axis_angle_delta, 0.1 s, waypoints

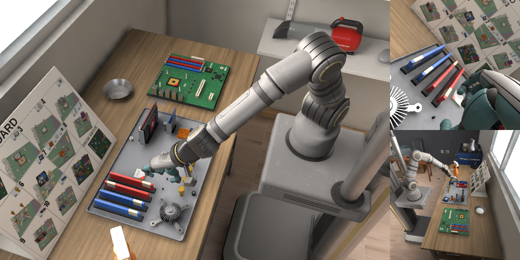R 435 288 72, 0 -1 -100, 100 5 0, 30, tips 13 10 91, 13 68 92, 5 37 63. Base. Camera 207 797 926, 18 -63 -76, -95 -31 3

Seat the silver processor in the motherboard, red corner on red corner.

position: 7.9 -3.2 -5.0; rotation: 0.12 -0.11 -0.99 2.9; gripper: 3.0; thumb: 0.0 0.0 0.0; index: 0.0 0.0 0.0; middle: 0.0 0.0 0.0
base: 0.0 0.1 0.0
